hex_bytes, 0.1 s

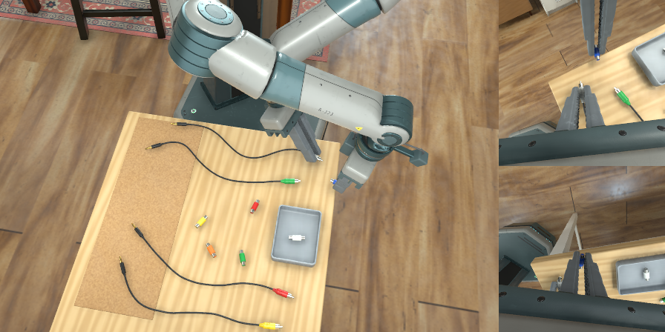R 204 996 546, -16 98 7, -49 -1 -87, 10. L 147 1003 624, 44 86 -25, -49 0 -87, 11. Camera 1026, 1 86 51, 100 -1 0

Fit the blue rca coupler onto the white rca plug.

7A979A82A800800800FFF800800800800800800FFF
